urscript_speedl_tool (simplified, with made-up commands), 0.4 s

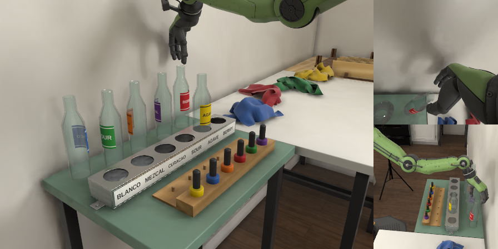R -24 184 985, 4 100 1, -36 0 93, 54, tips 15 13 124, 21 81 125, 4 81 125, -13 82 121. Base. Camera 1237, 0 38 92, 100 1 0

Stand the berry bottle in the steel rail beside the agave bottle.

speedl(in_tool([-0.001, 0.000, 0.008, 0.00, 0.00, 0.00]), a=5)
rq_move(124)
set_thumb([0.000, 0.011, 0.000])
set_index([0.000, -0.010, 0.000])
set_middle([0.000, -0.010, 0.000])
set_ring([0.000, -0.008, 0.000])
set_base([0.000, 0.000, 0.000])
